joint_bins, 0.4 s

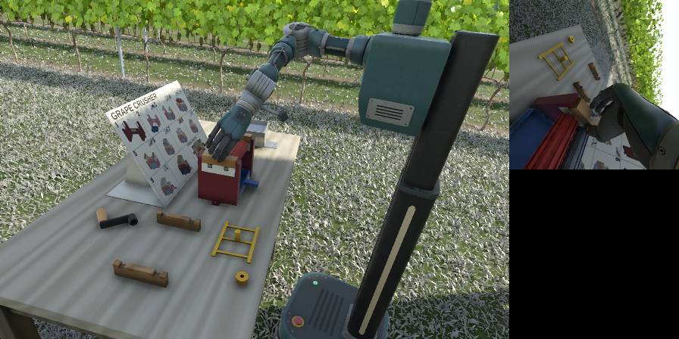R joints 92 7 -110 104 57 -30 1, 424 243 939, 44 17 -88, -32 95 2, 31, tips 15 23 124, 21 69 126, 4 69 126, -13 65 122, -27 66 110. Torso joints 716. Base. Camera 4 902 1325, 37 -79 -48, -88 -47 8

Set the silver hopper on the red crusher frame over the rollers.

169 144 121 145 195 127 96 110 128 129 128 128 128 128 128 129 128 128 132 127 128 132 127 128 128 128 128
